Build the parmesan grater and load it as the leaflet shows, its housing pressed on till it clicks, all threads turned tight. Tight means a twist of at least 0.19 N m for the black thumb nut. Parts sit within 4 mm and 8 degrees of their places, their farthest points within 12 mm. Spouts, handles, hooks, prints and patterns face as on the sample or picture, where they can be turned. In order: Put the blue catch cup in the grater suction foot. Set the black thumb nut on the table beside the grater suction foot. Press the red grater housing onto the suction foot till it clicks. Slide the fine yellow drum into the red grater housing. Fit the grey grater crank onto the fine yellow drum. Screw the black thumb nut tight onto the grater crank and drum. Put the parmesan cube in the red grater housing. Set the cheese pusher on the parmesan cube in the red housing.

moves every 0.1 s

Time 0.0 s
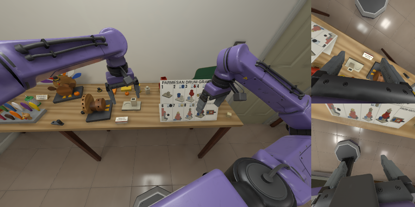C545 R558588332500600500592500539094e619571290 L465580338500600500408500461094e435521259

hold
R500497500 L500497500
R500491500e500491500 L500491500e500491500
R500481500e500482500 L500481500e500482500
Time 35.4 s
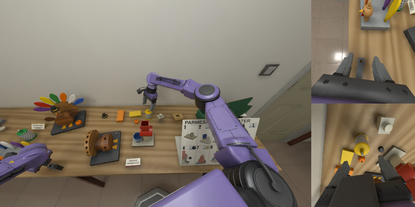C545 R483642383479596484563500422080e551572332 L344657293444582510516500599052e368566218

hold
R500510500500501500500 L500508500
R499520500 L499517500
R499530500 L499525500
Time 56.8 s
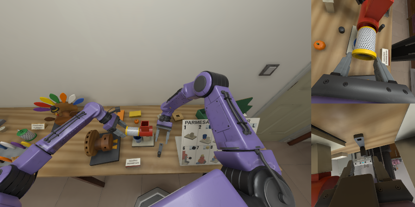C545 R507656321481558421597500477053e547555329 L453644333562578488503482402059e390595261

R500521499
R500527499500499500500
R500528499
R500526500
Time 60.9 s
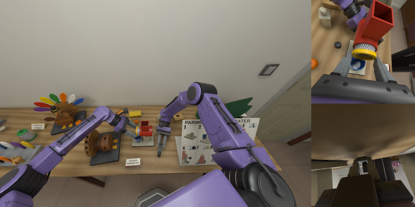C545 R507671321481558420597500478025e543567331 L469646333571569490503483402059e395601263

R500500500 L512501499
hold
L503501499
hold
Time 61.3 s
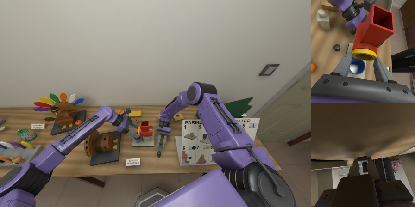C545 R507671321482558420597500478025e544567331 L472646333571570490503483402059e396601264

hold
R501490501500499502500
R504481504501497506500
R512478515503493517500
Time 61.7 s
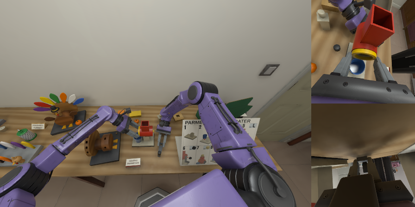C545 R507669321481558420598502478025e545565331 L472646333571570490503483402059e396601264

R521481527505488529500
R527487534507485539500
R528490536510483543500
R524491531512483545500
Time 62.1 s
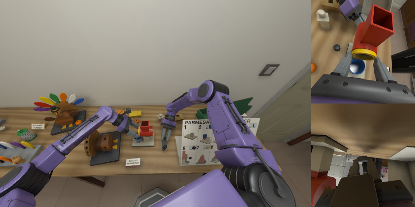C545 R514664331472554421593537493025e556567332 L472646333571570490503483402059e396601264

R519489525514484545500
R511485517515484545500
R503481510516485545500
R494475501518485545500
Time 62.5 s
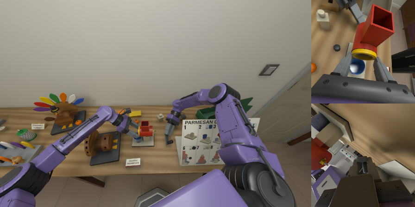C545 R518661337462550423568572513025e568570331 L472646333571570490503483402059e396601264

R485471494519486544500
R476466487520487543500
R468465483520488540500
R467470485517491532500
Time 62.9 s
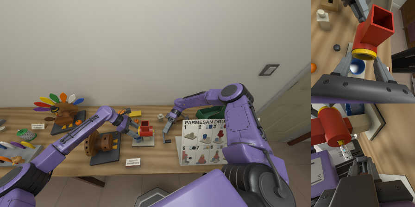C545 R512650334449544426520590540025e577568328 L472646333571570490503483402059e396601264

R471479490512494523500
R481488495507497513500
R490495497503498507500
hold
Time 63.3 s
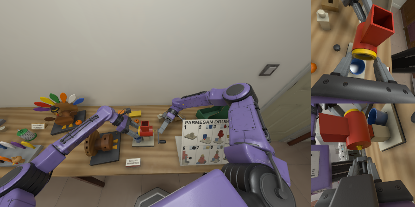C545 R504645332445541428499587550025e580567327 L472646333571570490503483402059e396601264

hold
hold
hold
R495499500
R491499500501500500500
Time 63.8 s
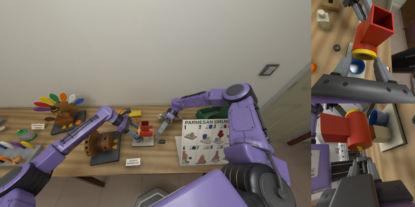C545 R504645332445541427498587550025e579567327 L472646333571570490503483402059e396601264

R488499500
R488500500
R489500500
R489500500
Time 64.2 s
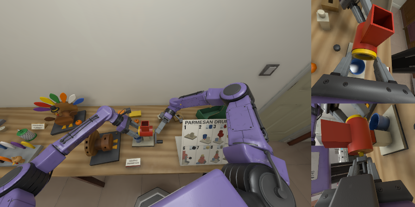C545 R500645332445541428498586551025e577567328 L472646333571570490503483402059e396601264

R490500499
R490500500
hold
hold
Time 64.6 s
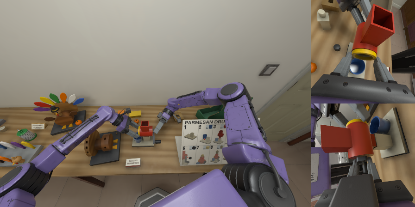C545 R497645332445542428498586551025e575568329 L472646333571570490503483402059e396601264

R496499499
hold
hold
R498500500504500501500
R499500500507500501518
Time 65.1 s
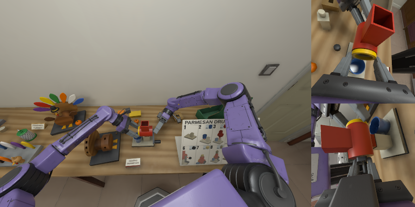C545 R497645332445542428498586552025e575568329 L471646333571570490503483402059e395601264

R500500500507500501500
hold
hold
R503499500
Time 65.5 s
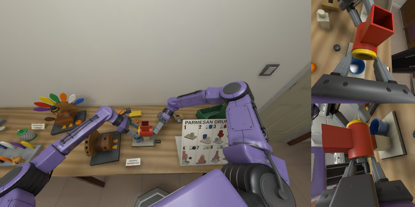C545 R497645332445546431497582557043e576566328 L472646333571570490503483402059e396601264

R509496506
R516493515501500500510
R520494530509499505500
R518497542518497510500
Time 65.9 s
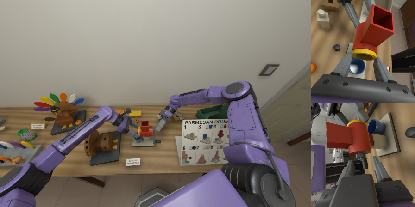C545 R501644337444548432495580560053e578565327 L472646333571570490503483402059e396601264

R508503549529495515500
R496509549537492517500
R480513541542490518500
R467515532544489517500
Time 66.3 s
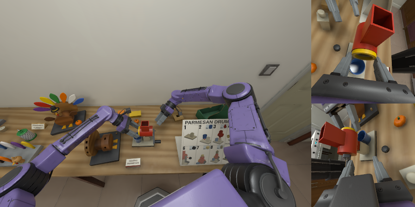C545 R500646350439558445479555581053e579567327 L472646333571570490503483402059e396601264

R456519520544488514500
R450522511542488512500
R458526505534490508500
R470526502523493505500
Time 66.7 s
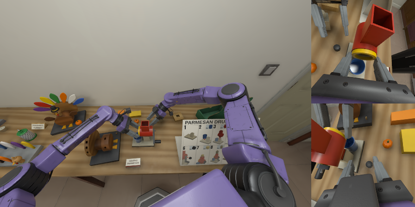C545 R485653356436569467462508592053e575568329 L472646333571570490503483402059e396601264

R484519501513496503500
hold
hold
R500502499
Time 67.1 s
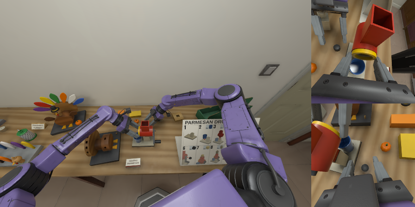C545 R482657356435571471459501591053e573570329 L472646333571570490503483402059e396601264

hold
hold
hold
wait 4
R502507500
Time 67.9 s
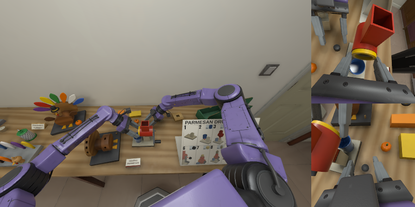C545 R482657356435571471459500591053e573570329 L472646333571570490503483402059e396601264

R502515499
R502524499501500500500
R501527500
R501526500
